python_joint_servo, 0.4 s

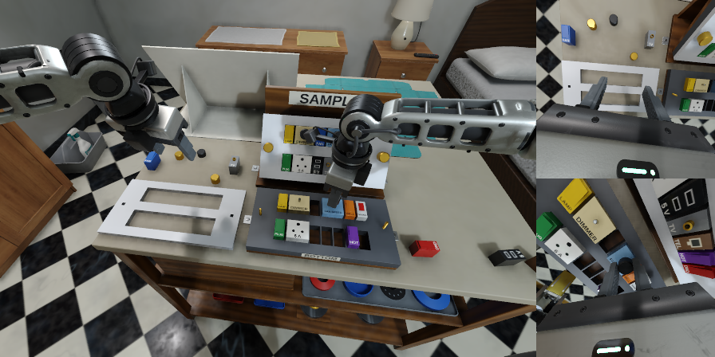R joints 79 49 -96 105 -101 78 3, 422 -207 73, 0 0 -100, 81 -58 0, 25. L joints 91 40 -94 102 77 -72 41, 507 127 179, 31 -14 -94, -39 -92 0, 62. Torso joints 435. Base. Head -8 48. Camera 118 -11 505, 66 -9 -75, -14 -99 0
right.servo_j([1.372, 0.857, -1.672, 1.836, -1.765, 1.367, 0.054])
right.gripper.move(0.025)
left.servo_j([1.587, 0.706, -1.633, 1.788, 1.349, -1.250, 0.721])
left.gripper.move(0.062)
torso.move(0.435)
base.move(0.000, 0.000, 0.000)
head.move(-0.140, 0.844)

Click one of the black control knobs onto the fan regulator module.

right.servo_j([1.360, 0.850, -1.677, 1.827, -1.774, 1.356, 0.055])
right.gripper.move(0.015)
